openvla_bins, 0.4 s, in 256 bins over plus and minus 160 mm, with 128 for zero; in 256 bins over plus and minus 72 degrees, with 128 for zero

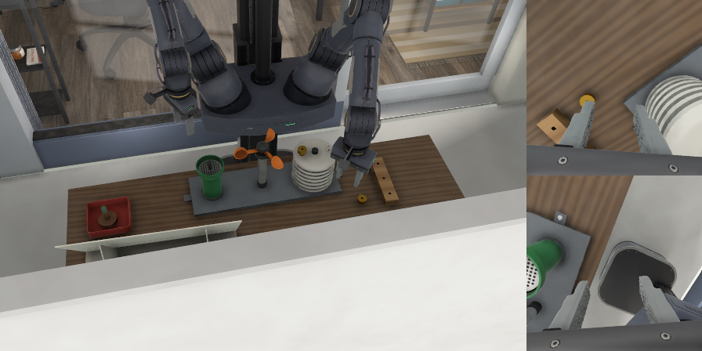R -230 -149 1534, -1 64 77, -63 -60 49, 55. L 239 6 1488, -2 64 77, -85 -42 33, 44. Base. Camera 1262, 1 -64 -77

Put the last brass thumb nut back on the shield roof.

128 128 128 128 128 128 128 166 154 166 128 98 91 103 128 128 128
